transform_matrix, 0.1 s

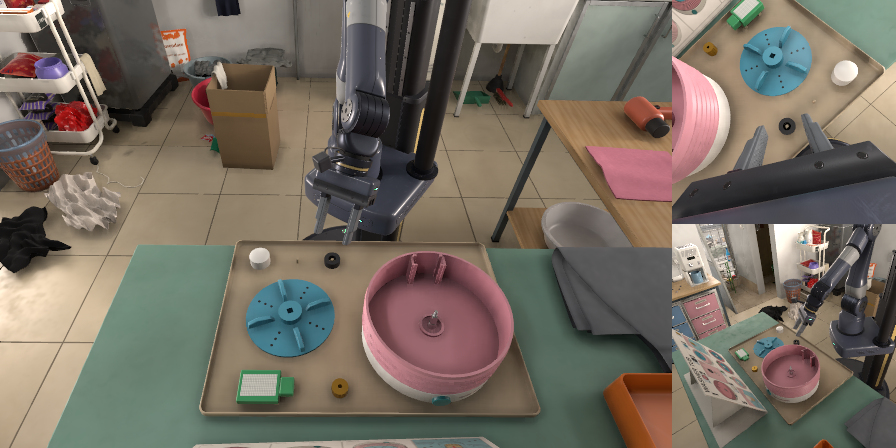R 391 156 85, 51 6 -86, 11 -99 0, 50. Base. Camera 835 447 652, -59 -38 -71, -56 83 2
matrix: 0.855 0.113 0.506 0.391 0.096 -0.994 0.060 0.156 0.510 -0.003 -0.860 0.085; gripper: 0.050
base: 0.000 0.000 0.000

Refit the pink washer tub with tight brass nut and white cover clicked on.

matrix: 0.855 0.113 0.506 0.394 0.096 -0.994 0.060 0.157 0.509 -0.003 -0.861 0.074
